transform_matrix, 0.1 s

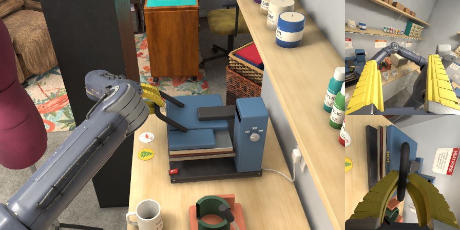R 724 117 253, 77 -24 -60, 50 -36 79, 16. L 291 297 687, 24 -97 -7, -89 -25 38, 110. Camera 150 -759 1054, 45 63 -63, 78 -62 -5
right matrix: 0.408 0.498 0.766 0.724 0.900 -0.362 -0.244 0.117 0.156 0.788 -0.595 0.253; gripper: 0.016
left matrix: 0.381 -0.893 0.240 0.291 0.028 -0.248 -0.968 0.297 0.924 0.376 -0.069 0.687; gripper: 0.110

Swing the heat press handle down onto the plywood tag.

right matrix: 0.410 0.512 0.755 0.720 0.900 -0.364 -0.242 0.119 0.151 0.779 -0.609 0.247; gripper: 0.056
left matrix: 0.381 -0.893 0.239 0.292 0.029 -0.247 -0.968 0.298 0.924 0.376 -0.069 0.687
